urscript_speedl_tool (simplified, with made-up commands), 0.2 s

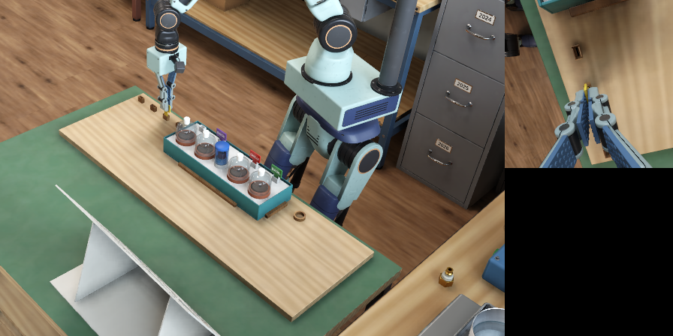R -147 1155 1685, 0 100 1, -70 0 -71, 2. Base. Camera 1230, 5 63 77, 100 -9 0

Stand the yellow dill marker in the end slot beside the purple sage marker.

speedl(in_tool([0.023, -0.001, -0.097, 0.00, 0.00, 0.00]), a=5)
rq_move(255)
set_base([0.000, 0.000, 0.00])
